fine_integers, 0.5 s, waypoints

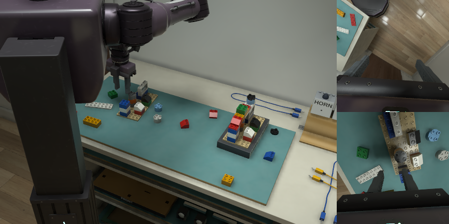R 398 -154 113, 0 0 -100, -60 -80 0, 42. L 432 352 456, 0 0 -100, 0 100 0, 110. Base. Camera -922 -262 991, 80 -5 -60, -5 -100 1
39778,-15448,11285,-29761,9957,36,4236,43206,35197,45592,-4,-31402,-15,11000,0,0,0

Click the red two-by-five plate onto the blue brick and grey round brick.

35112,1955,8125,-31443,882,29,4236,43260,35385,45510,-6,-31398,14,11000,-9,2,0
